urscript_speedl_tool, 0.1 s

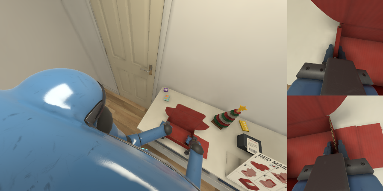R 411 888 201, 29 82 50, 86 0 -50, 23. L 210 890 325, 17 86 48, 86 11 -50, 18. Base. Camera 913, 0 80 60, 100 0 0

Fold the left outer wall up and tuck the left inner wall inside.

speedl(in_tool([0.000, 0.000, 0.000, 0.00, 0.00, 0.00]), a=5) # right
rq_move(194) # right
speedl(in_tool([0.000, 0.000, 0.000, 0.00, -0.02, -0.06]), a=5) # left
rq_move(233) # left
set_base([0.000, 0.000, 0.00])
